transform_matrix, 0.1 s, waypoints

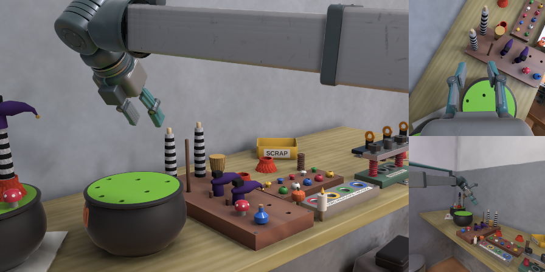R 1049 203 979, 32 -58 -75, -87 -49 0, 40. Camera 315 629 1152, 77 -59 -24, -61 -79 -3
matrix: 0.367 -0.873 0.321 1.049 -0.656 -0.488 -0.576 0.203 0.659 0.001 -0.752 0.979; gripper: 0.040

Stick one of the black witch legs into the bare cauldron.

matrix: 0.369 -0.864 0.343 1.085 -0.634 -0.504 -0.586 0.157 0.679 -0.001 -0.734 0.923; gripper: 0.041
